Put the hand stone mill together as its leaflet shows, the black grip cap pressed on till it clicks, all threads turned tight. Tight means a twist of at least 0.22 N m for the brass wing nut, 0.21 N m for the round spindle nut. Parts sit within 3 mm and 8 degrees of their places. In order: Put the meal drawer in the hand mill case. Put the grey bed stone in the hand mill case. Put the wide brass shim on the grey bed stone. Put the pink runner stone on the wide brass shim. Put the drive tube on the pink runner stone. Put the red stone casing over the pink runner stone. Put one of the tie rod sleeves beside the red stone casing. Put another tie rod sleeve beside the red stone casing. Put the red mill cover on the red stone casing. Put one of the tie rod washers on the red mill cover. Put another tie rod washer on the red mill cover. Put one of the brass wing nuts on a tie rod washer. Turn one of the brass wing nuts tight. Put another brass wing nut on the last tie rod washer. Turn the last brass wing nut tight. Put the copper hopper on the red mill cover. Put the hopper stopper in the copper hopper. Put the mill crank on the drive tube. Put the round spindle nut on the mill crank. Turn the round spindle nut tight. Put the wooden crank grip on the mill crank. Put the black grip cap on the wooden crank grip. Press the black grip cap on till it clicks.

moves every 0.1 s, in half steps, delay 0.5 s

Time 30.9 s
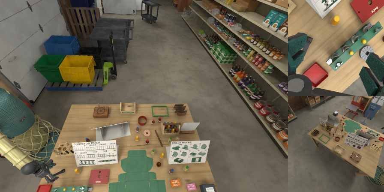C549 R334812299527596504555488417108e239684356

R558556412517520467500
R560558414517520467500
R557564418519518468500
R552570423518516470500
R543582433515514475500
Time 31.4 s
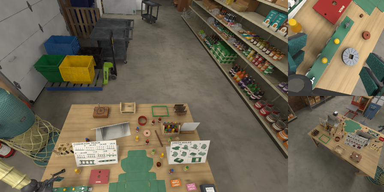C549 R351828273556583506530487405108e238703314

R532586449511510480500
R518572472506506485500
R506550487503504490500
R501522498
hold
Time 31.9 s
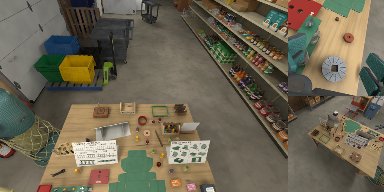C549 R365844254574567508513496401108e234729287

hold
hold
hold
hold
R501498504
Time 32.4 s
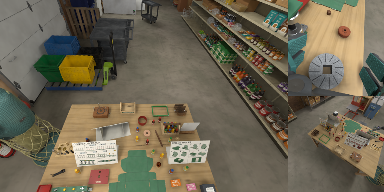C549 R368859247579560507509500400108e231752276

hold
hold
hold
R503524505500496500500
R504548507500492500500
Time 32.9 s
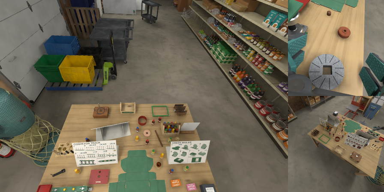C549 R368859248580560507509500400108e231753275

R502564507
R501564504500498500500
R498548501
R498528501
R499510502
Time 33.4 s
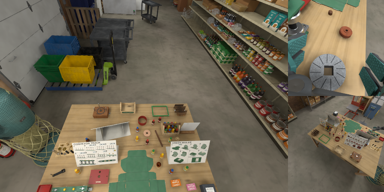C549 R369864249579560509512500401108e233757276

hold
hold
R500500500500500500469
hold
hold
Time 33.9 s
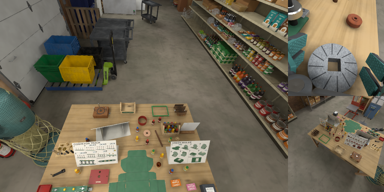C549 R369875249579560510513500401108e234766275

hold
hold
hold
hold
hold
R499478502
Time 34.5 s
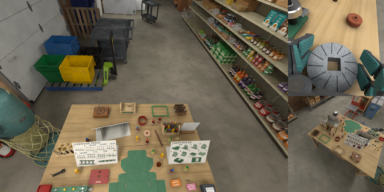C549 R369875249579560510513500401089e234766275

R499452502
R499416504
R499388512500498500500
R500370523500496500500
R501366533499494502500
R504366549499492502500
R504370561500490500500
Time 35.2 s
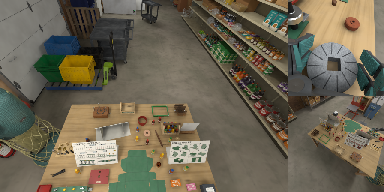C549 R369867249579560510513500401089e233759275

R502380577500486500500
R503390592500484500500
R505404605499482502500
R505418613499480502500
R507430624500480500500
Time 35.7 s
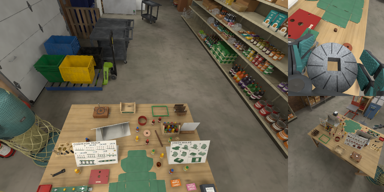C549 R369836257579560514517500402089e230736280

R506440628500480500500
R504452632500478500500
R503460635500476500500
R503472637500476500500
R505476636500476500500
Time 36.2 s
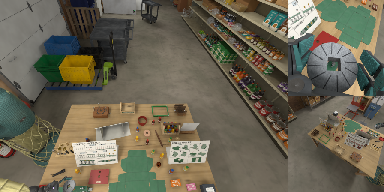C549 R370811283576560525532500405089e228714292

R503484635500476500500
R505488638502476501500
R502494639502476501500
R503496637500478500500
R503496637500478500500
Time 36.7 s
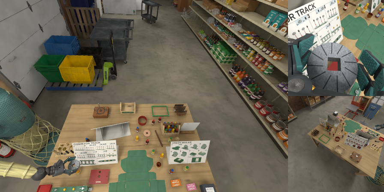C549 R371800322568560541552499415089e230702306

R503496635500476500500
R503498635500476500500
R503498635500478500500
R502498635500478500500
R502496635500478500500
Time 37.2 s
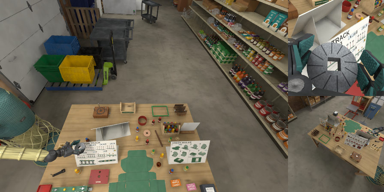C549 R372799355559560554567500426089e236700315

R502496635501478498500
R503498635502476499500
R504498633502478501500
R504498632500478500500
R502498635500478500500
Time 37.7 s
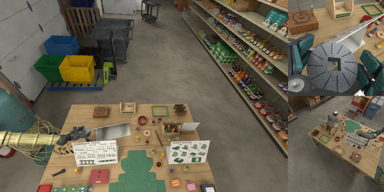C549 R373799392546561565581500442089e246701331

R502502635500478500500
R503510631501478498500
R503522629502478499500
R503540623502480501500
R501558612500482500500
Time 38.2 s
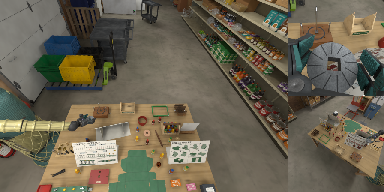C549 R374799429531561573592500461089e256705350

R502580587501486498500
R501592558501492498500
R499580527502496499500
R498556508
R501526498
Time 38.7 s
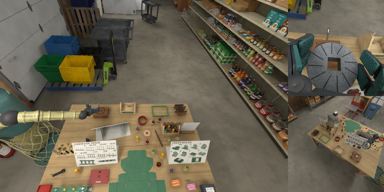C549 R375806464515561578598501481089e267716372

R499508498
hold
hold
hold
hold
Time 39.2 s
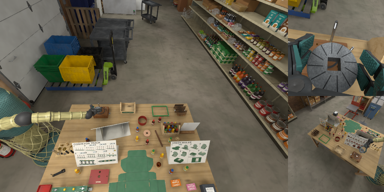C549 R375826475511560579599500487089e275733381

R499498498
R497498495
hold
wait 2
R500472506
R500446516
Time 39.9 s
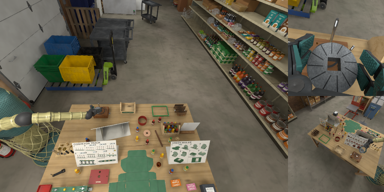C549 R375826475511560579599500487089e275734381

R499428543498500499500
R497428574
R497448590498502501500
R498470586e498508547
R499494558e505520520
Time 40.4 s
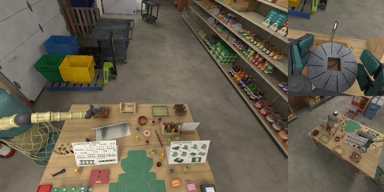C549 R375823475511560579599500486089e275733381

R500508525
R500508506
hold
R498498499
hold
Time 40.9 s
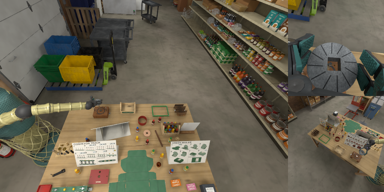C549 R374810495511562578599500486089e271728394

R499500498
R499516498
R499536498501500498500
R501556498
R501566498
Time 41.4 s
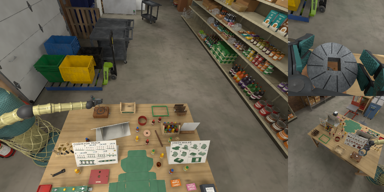C549 R375811497511561579599500486089e272730395

R498584499
R498598501
R498604499
R499600498
R499578498
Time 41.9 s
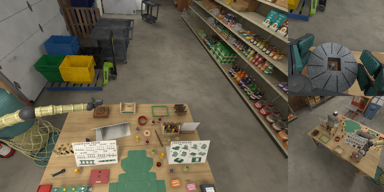C549 R375823496512561579599500486089e275737394

R498552499
R498526501
R498506501500500500500
hold
hold
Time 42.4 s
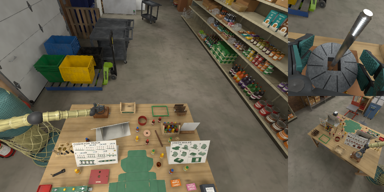C549 R375849496512560579599500486089e280755394

R499500498
R499502498
R501502498
R500502500
R498504499
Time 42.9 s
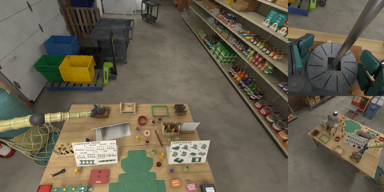C549 R375852496512560579599500486089e280757394

R498504499
R500504500
R500504500
R500506500
R498504499
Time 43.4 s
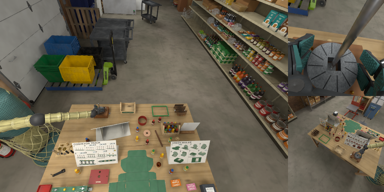C549 R375853496512560579599500486089e281758394

R498502499
hold
hold
hold
hold
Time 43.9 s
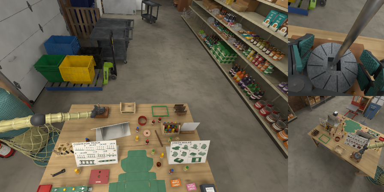C549 R375855496512561579599500486089e281760394

hold
R500504500
R500508500
R498510499
R498510499500502500515
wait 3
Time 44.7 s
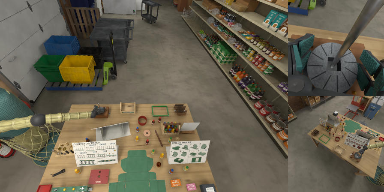C549 R375856496512560579599500486089e281761394

hold
R500500500
hold
hold
R500480500
